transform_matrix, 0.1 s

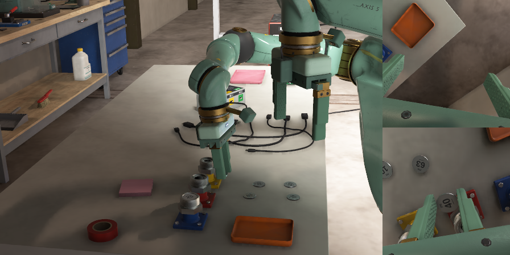R 551 -107 75, -9 10 -99, 69 72 1, 29. L 539 173 273, 0 0 -100, 0 100 0, 110. Camera 1031 934 582, -34 -88 -33, -93 37 -4
right matrix: -0.718 0.690 -0.091 0.551 0.683 0.724 0.101 -0.107 0.136 0.010 -0.991 0.075; gripper: 0.029
left matrix: -1.000 0.000 0.002 0.539 0.000 1.000 0.000 0.173 -0.002 0.000 -1.000 0.273; gripper: 0.110

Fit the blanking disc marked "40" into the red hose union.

right matrix: -0.710 0.691 -0.139 0.574 0.675 0.723 0.147 -0.101 0.202 0.011 -0.979 0.089; gripper: 0.024
left matrix: -1.000 0.000 0.002 0.540 0.000 1.000 -0.001 0.174 -0.002 -0.001 -1.000 0.272
